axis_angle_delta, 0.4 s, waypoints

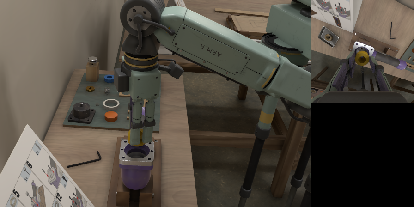R 690 159 216, 0 -1 -100, 0 -100 1, 38. Camera 898 758 666, -32 -79 -52, -94 34 6

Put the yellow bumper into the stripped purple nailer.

position: 0.0 0.3 -1.4; rotation: 0.99 -0.02 -0.11 0.3; gripper: 2.9
